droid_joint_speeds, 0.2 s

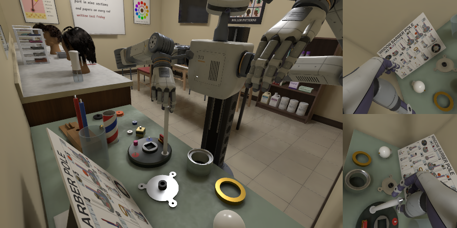R joints 87 19 -73 102 71 -75 32, 512 75 220, 0 0 -100, 64 77 0, 2, tips 4 33 125, 28 55 125, 7 45 70, -10 42 61, -22 40 56. L joints 110 68 -71 99 91 -91 20, 520 360 383, 0 0 -100, -98 20 0, 96, tips 15 12 123, 21 -106 124, 4 -106 125, -13 -107 122, -28 -104 102. Torso joints 574. Base. Camera 932 446 470, -69 -58 -44, -66 75 5

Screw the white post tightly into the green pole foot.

[0.00, -0.01, 0.00, -0.01, 0.00, 0.00, 0.00, 1.00, 0.048, 0.054, -0.012, -0.028, -0.061, -0.026, 0.000, 0.000, 0.000, 0.000, 0.000, 0.000, 0.000, 0.000, 0.000, 0.00, 0.01, 0.00, 0.00, 0.00, 0.00, -0.01, 0.00, 0.000, 0.000, 0.000, 0.000, 0.000, 0.000, 0.000, 0.000, 0.000, 0.000, 0.000, 0.000, 0.000, 0.000, 0.000, 0.000, 0.000, 0.000, 0.00]
